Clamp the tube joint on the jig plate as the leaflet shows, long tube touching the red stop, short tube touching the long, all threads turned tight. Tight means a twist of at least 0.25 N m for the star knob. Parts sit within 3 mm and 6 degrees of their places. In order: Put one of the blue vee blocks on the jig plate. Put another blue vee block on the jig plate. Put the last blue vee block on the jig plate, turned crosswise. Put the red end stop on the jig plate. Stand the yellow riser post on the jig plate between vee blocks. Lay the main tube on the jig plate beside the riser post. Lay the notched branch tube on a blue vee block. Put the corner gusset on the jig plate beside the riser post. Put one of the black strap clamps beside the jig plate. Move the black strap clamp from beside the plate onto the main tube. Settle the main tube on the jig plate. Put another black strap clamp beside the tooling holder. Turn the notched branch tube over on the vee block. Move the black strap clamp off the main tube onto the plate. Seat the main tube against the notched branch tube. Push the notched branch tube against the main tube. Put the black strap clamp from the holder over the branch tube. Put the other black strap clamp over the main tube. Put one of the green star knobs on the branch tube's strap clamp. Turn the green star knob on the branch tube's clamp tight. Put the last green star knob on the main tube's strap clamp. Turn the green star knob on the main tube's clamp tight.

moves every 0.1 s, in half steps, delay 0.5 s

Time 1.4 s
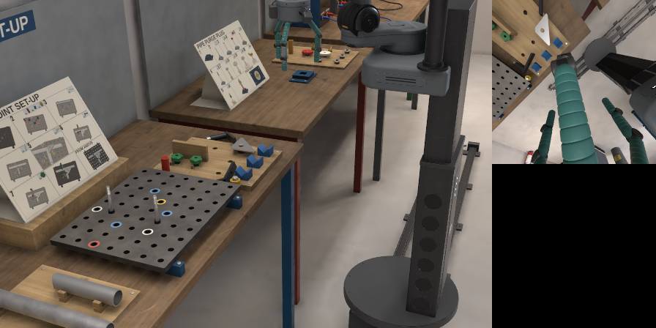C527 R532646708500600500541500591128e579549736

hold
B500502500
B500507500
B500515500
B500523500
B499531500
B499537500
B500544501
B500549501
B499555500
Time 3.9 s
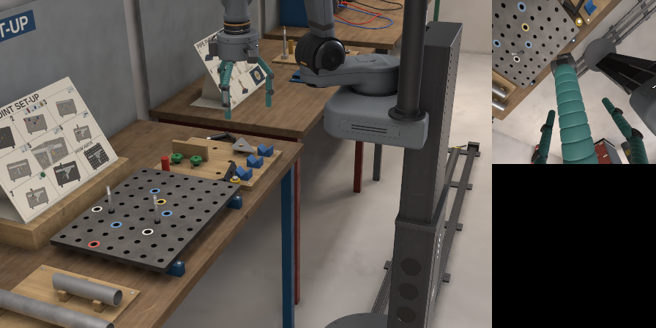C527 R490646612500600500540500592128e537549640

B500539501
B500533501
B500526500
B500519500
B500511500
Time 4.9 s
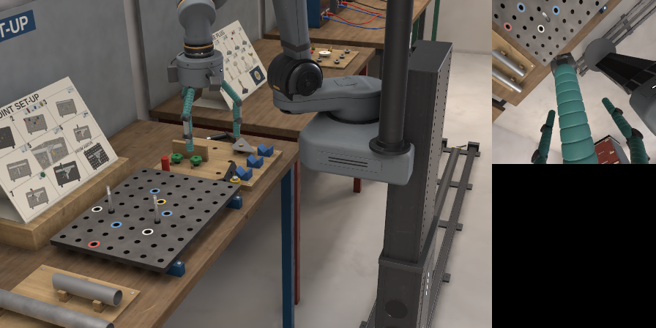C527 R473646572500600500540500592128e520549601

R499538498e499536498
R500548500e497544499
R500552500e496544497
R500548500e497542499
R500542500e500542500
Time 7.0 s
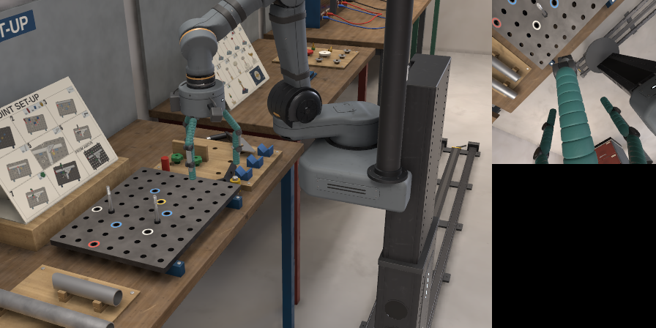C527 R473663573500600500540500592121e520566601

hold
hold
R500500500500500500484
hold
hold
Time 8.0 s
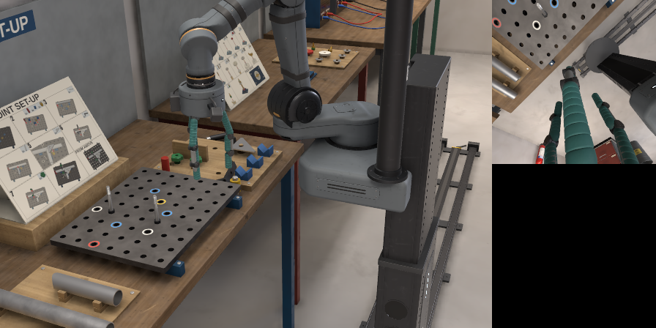C527 R473663573500600500540500592076e520566601

R500500500500500500496
hold
hold
hold
R498500501
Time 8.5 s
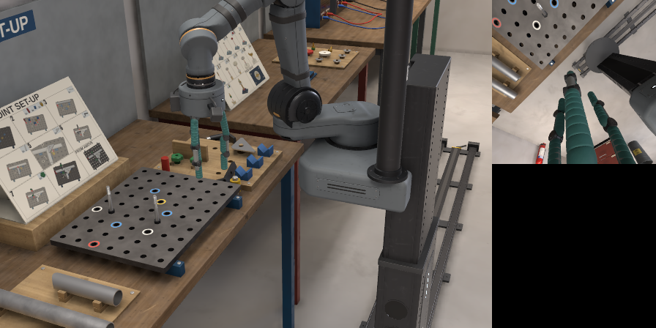C527 R473663573500600500540500592064e520566601

R496502505
R491504514503500501500
R485508523504500503500
R477512534504502503500
R471514544506502503500e489500497
R468516555507502505500e488500495
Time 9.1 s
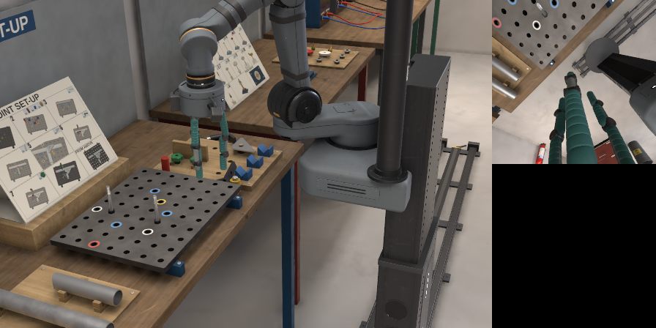C527 R473663573500600500540500592060e520566601

R469520566509502504500e486502498
R466522578511502503500e481504503
R468524591511502503500e480504506
R473526600511500503500e478502509
R481528607513500503500e477502512
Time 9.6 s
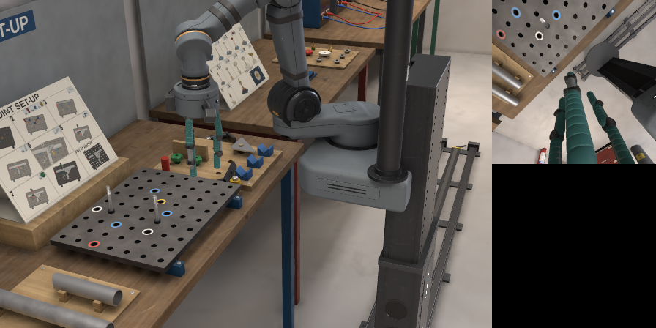C527 R467665582498600504541498591060e517566601

R488530616514500502500e475504517
R498530623513500500500e478506523
R511532627512498498500e478508527
R525534627512496496500e480508531
R536534626512496496500e481508537
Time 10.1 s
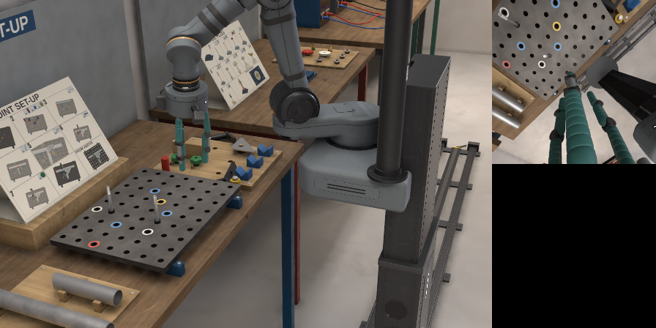C527 R459672605496599512542491590060e511567603

R543534622512496496500e484510542
R546534616510492497500e487512545
R549536608508490498500e493512547
R553534599506488499500e501514549
R559534589506486499500e508514550
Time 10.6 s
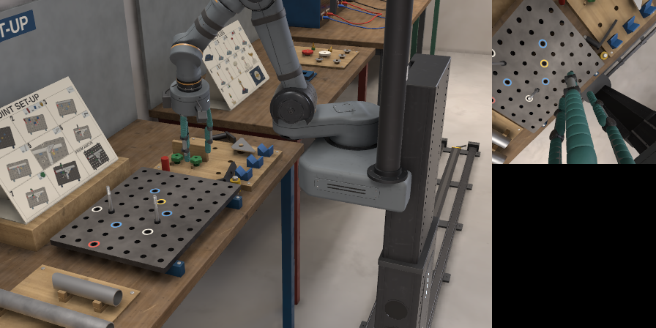C527 R461681638497598521540482590060e504569612

R564536575505486502500e514516549
R566536563502486504500e522516552
R567534551500486504500
R560532543501486506500
R548530532503484510500
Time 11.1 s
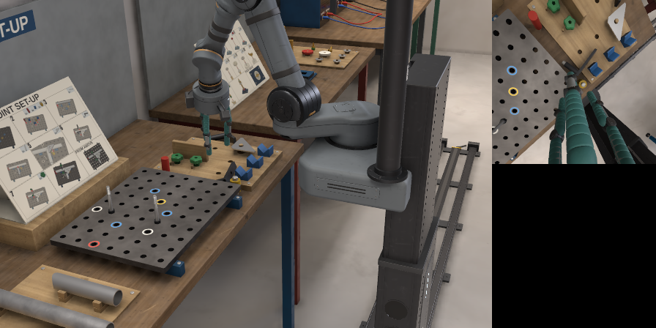C527 R473691667497596527532476591060e503573626

R534524523505482513500
R523518515504480516500
R517514511505480518500
R513510507505482518500e545520522
R512508498503482519500e548520514
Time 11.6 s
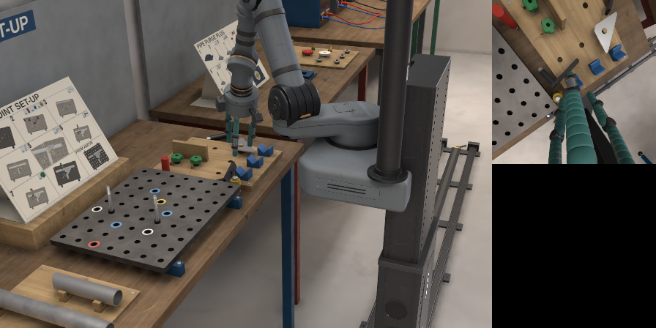C527 R490701682488596526521476595060e511577640

R511504490503484519500
R508502489505486518500
R504498491504488516500
R505498488503490514500e534510509
R505496488502492512500e530512502
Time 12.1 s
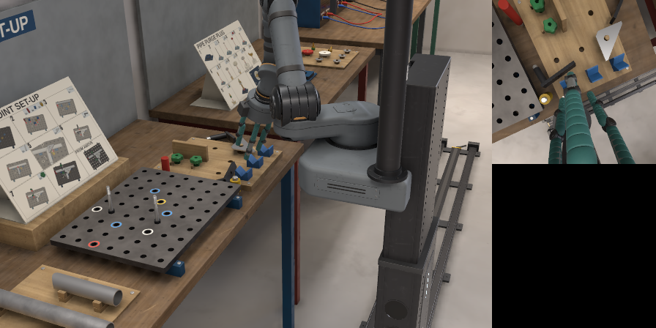C527 R495705686468591526507475597060e522582647

R503496489503494510500e523510501
R503496492502494508500e520510503
R503498496501496506500
hold
R499500498
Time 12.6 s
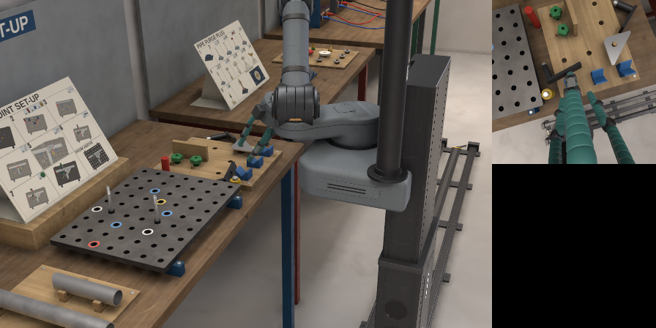C527 R497705683452584524500472596060e532586650

hold
hold
hold
R493512504
R486522507
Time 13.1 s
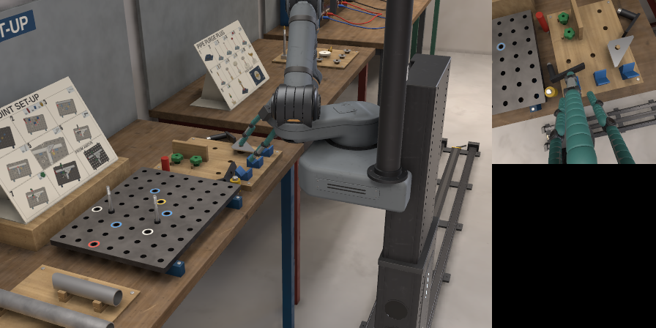C527 R498704681446581524498471596060e535587650

R483524506
R488520506
R493512504
hold
hold
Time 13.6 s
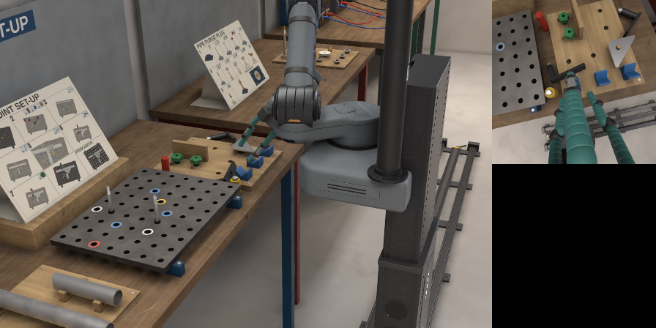C527 R496707682446581523498471596060e534589652

hold
hold
R491510505501500502500
R482522509
R472534512503500501500
R470538516
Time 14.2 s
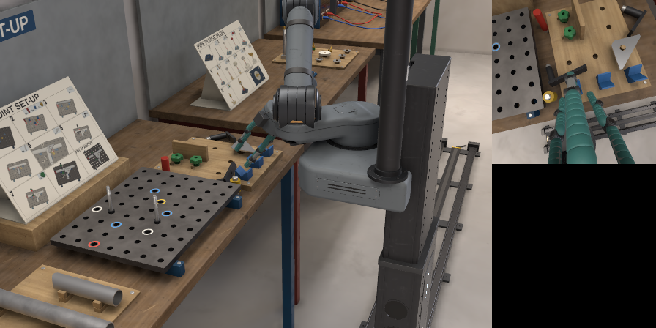C527 R494710683446581523498471596060e533592653

R473536514
R480530510
R486522507
R491514505
R495506503
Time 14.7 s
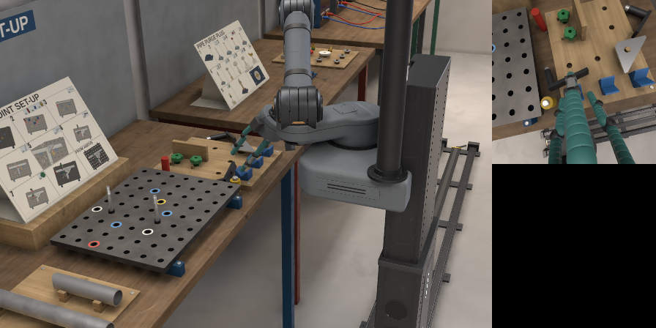C527 R489716685446580524498470595060e529598657

hold
hold
R502500499500500500472
hold
hold
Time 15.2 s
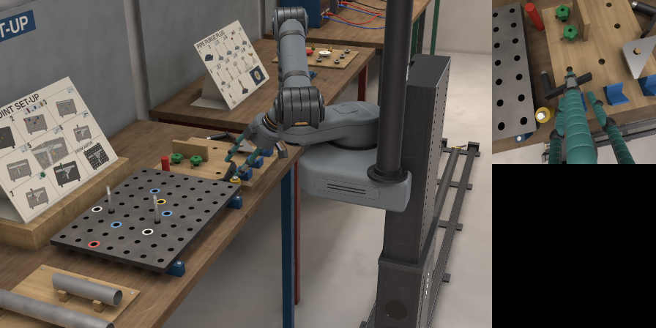C527 R485721687446580525498470595060e526604659

hold
hold
hold
hold
hold
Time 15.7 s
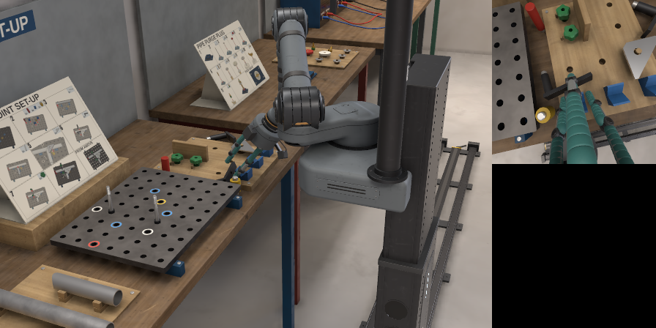C527 R485721687446580525498469595044e526604659

R500498500
R500486500
R500472500
R500468500
R500472500
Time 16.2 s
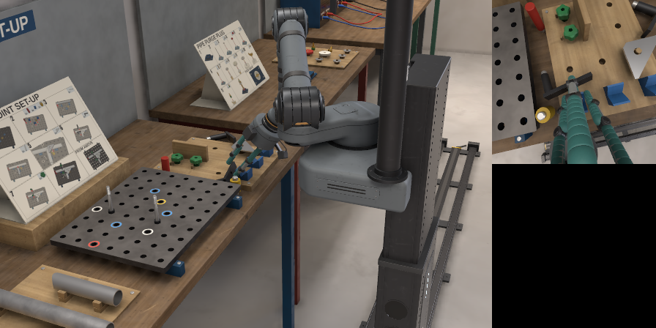C527 R486722687446580525498469595043e526604659

R500484500
hold
hold
R500482500
R495466494
R473456474
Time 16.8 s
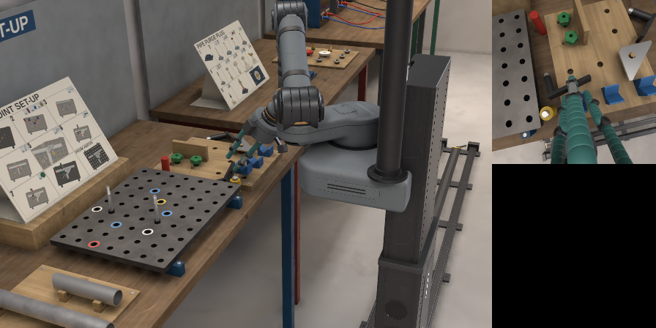C527 R485715687446580525498469595043e526598656

R447454453
R431458436
R424464431
R423474429
R423482429e456490424
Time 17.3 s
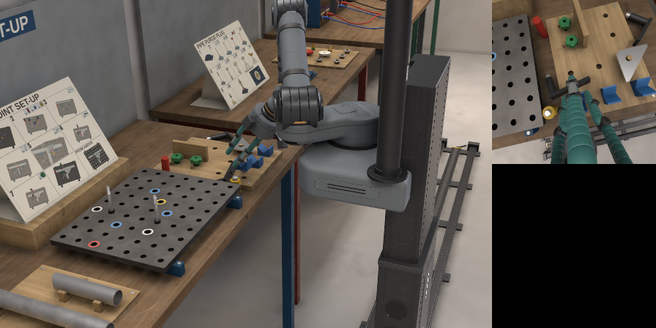C527 R485711686446580525498470595043e524593652

R423486429e461498424
R420486429e460498426
R420488429e464500426
R420490429
R423488429
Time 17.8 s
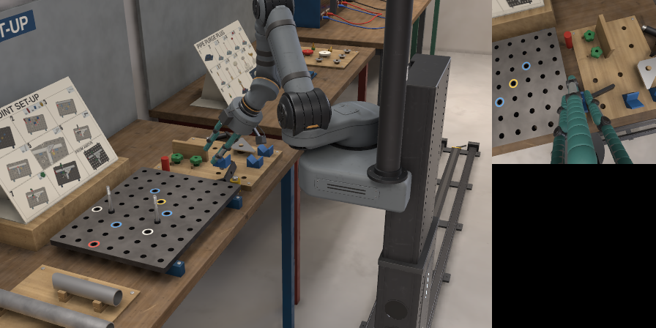C527 R466702669446580525498470595043e512586632

R423490429
R421492430
R421492430
R424492431
R427492432
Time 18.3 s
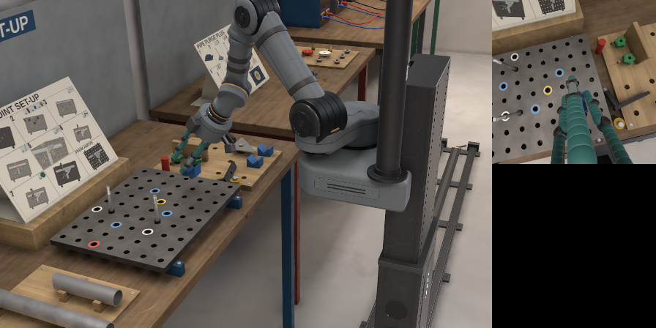C527 R444699649446581524498470595043e502586613

R426498430
R421504430
R420514433
R426520435498498501500
R443526446
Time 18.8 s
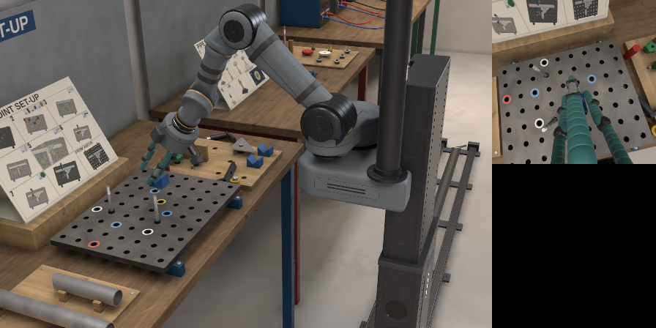C527 R424697630446581524498470595043e495591597

R464532465
R480530483
R493526495
R500514500
hold
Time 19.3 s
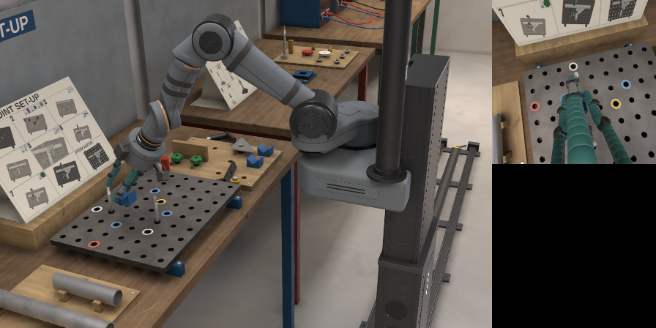C527 R404702612446581525498469595043e477595590

R502498499
hold
hold
R502506499499500498500
R499514498
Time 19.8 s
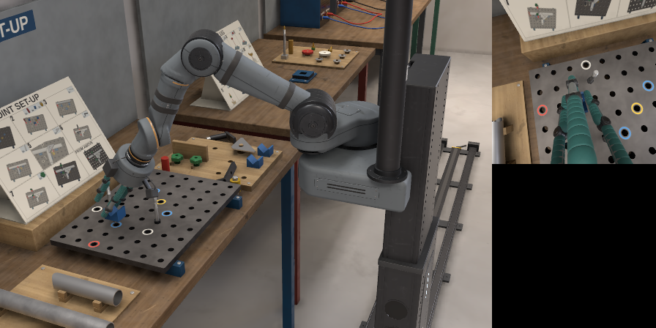C527 R400708609445580524498470595043e474600589

R499516498
R500512500
hold
hold
hold
hold
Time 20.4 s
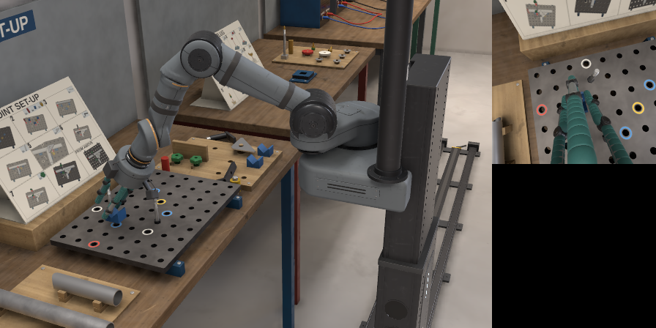C527 R400710609446581524497470595043e473602589

R500504500
R500508500
R502508499
R501508502500500500517
hold
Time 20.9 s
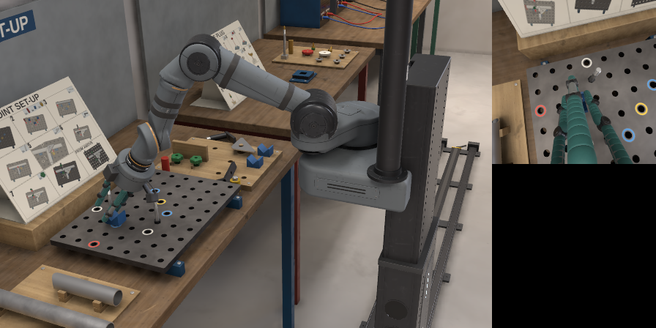C527 R400712609446581524497470595043e473603589

hold
R502500499
hold
hold
hold
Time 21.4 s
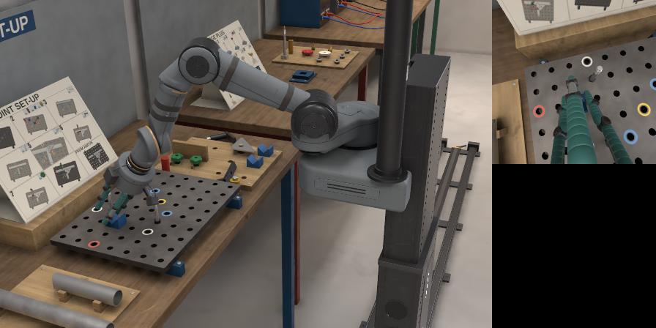C527 R400714609446581524497470595048e472605589

hold
R508490498
R520476494
R535460498495506498500
R549454508487512496503
R557474540475522490503
R561498570463532485507
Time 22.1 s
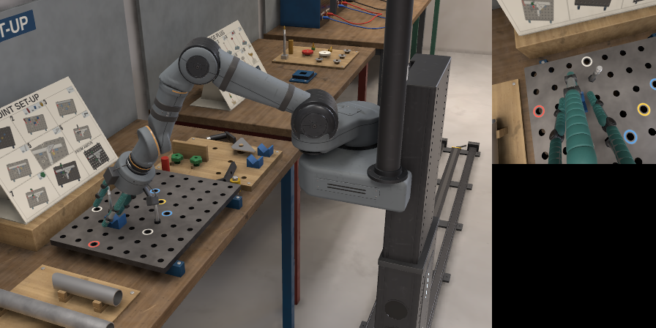C527 R400714609446581524497470595060e473604589

R562508585458540484500
R562508585459542485503
R563506582459542485500
R565504581460542484500e500474631
R565504583460544484500e510482628
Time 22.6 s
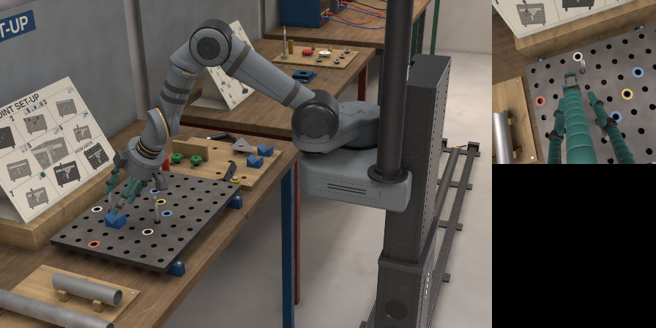C527 R412705613452586519508483598064e480592597

R566504585460546484500
R566500581462546483500
R567498578465544484500
R565498579465544484500
R565498583464546483500
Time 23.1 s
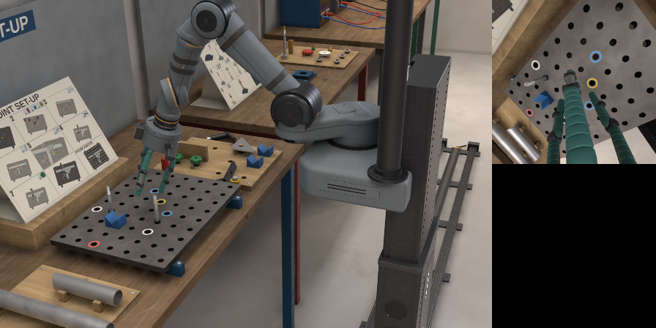C527 R428706635468595501544513589069e480585627

R567496582466546482500
R569496581468544483500
R569496581468542483500
R569496581470542482500
R569494581472542481500
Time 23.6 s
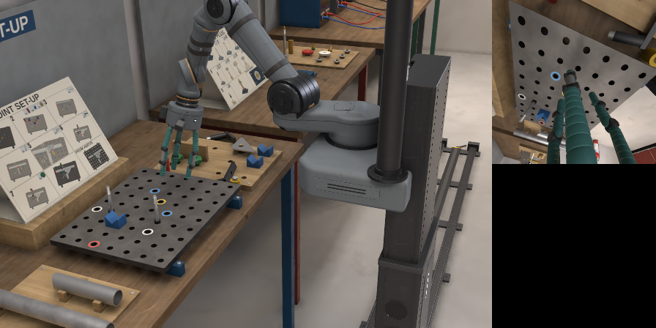C527 R445706657479596480579529554069e488587654

R570494579474540480500
R569494577476538481500
R570494579478538480500
R571494581481536481500
R570496579483536480500
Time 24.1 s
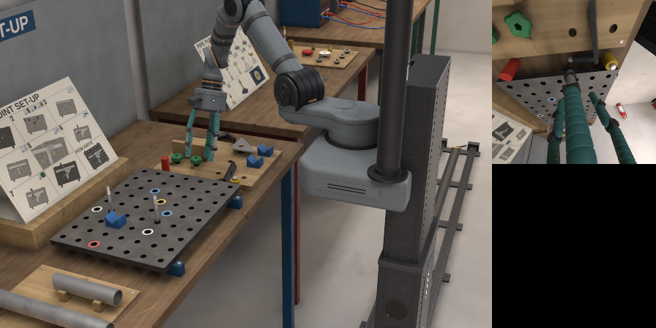C527 R463705679482590460597523510069e500594680

R572498578483536480500
R573498577485536481500
R575500576488536481500
R575502576490536480500
R575506576492538480500
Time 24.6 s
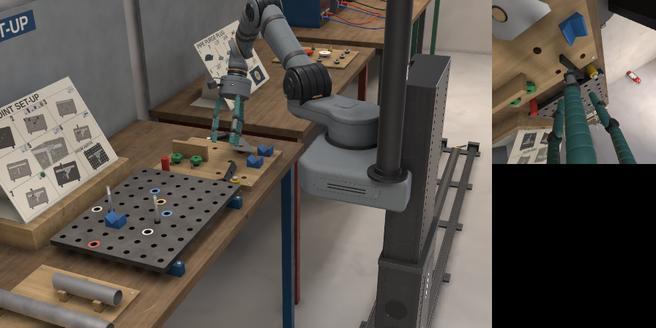C527 R482703701483584448596503472069e515605699

R571510572494536483500
R557520554495530487500
R539528532499524489500
R514528509501514493500
R498522496501504497500
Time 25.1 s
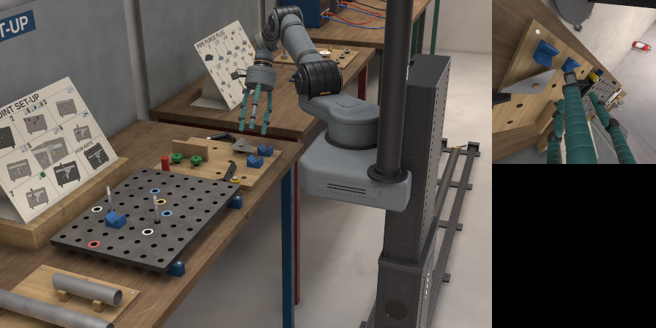C527 R502702722480581444580480443069e531619713

R495512494
R499504498
hold
hold
hold
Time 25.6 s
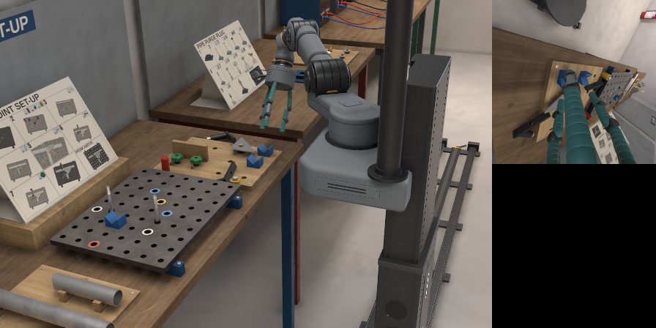C527 R512708732476581447563471428069e539627717

hold
R495512494
R488524486500498500500
R485536479
R484540477500498500500
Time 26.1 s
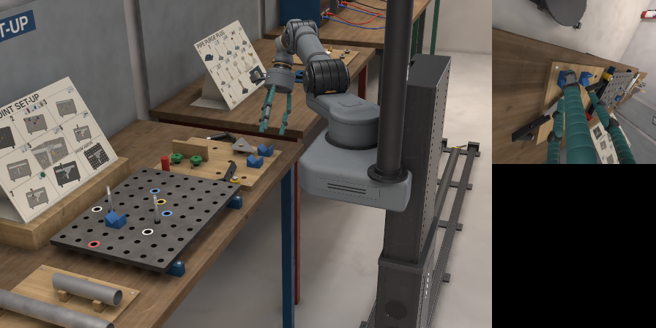C527 R512709731476581447563471428069e538627717

R486536478
R488530481
R493522486
R495516491
R500508496
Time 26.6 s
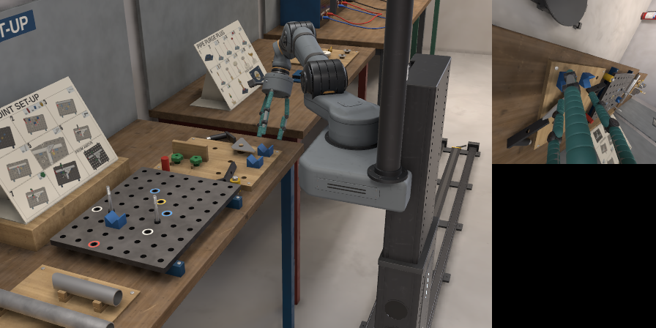C527 R509715728477581446564471429069e535628716

hold
hold
R498500501501500502472
hold
R500500500500500500500
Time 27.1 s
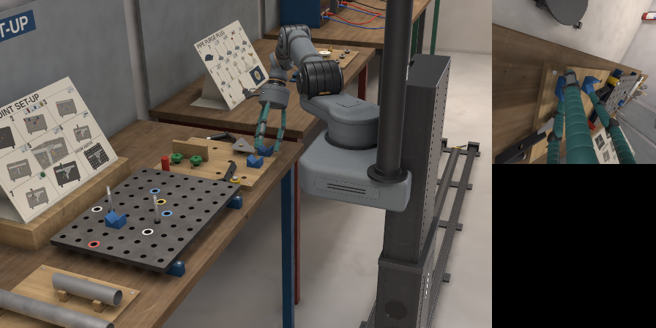C527 R507722724477581446564471429069e533629715

hold
hold
hold
hold
hold
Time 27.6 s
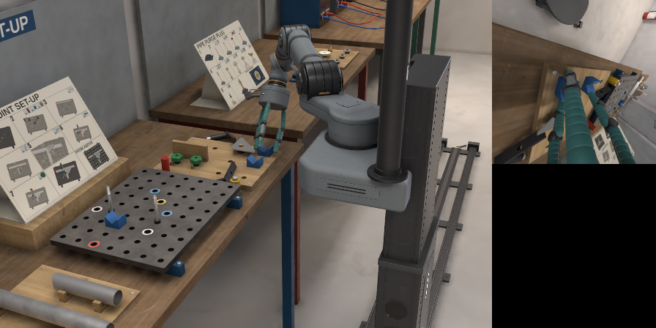C527 R507722724476581447564472429059e533629715

R500496500
R500486500
R500472500
R500468500
R500470500
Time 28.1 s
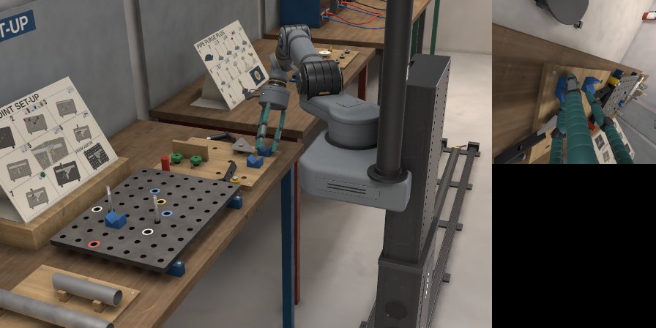C527 R507722724477581447564472429052e533629715

R500482500
hold
hold
hold
R500484500
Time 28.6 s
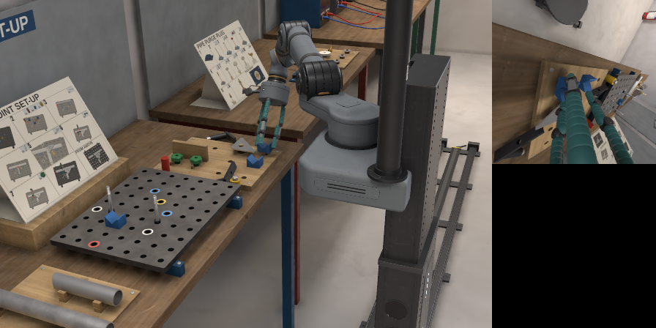C527 R507717724477581447564472429052e533624714

R495468496
R475456477
R449452454
R431456441
R427462437
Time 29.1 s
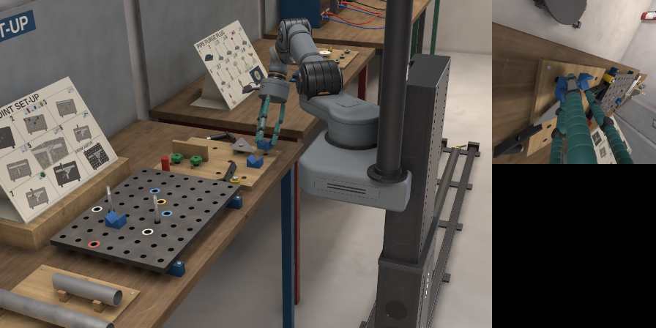C527 R507715724477581446564471429052e533623714

R426472435
R426480435
R424486431
R422488432
R422488432
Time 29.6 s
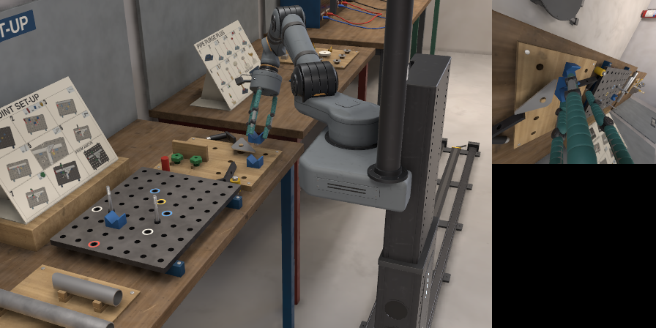C527 R496704714477582447564472428052e523610704

R423488434
R423490434
R422490432
R422492432
R423492434
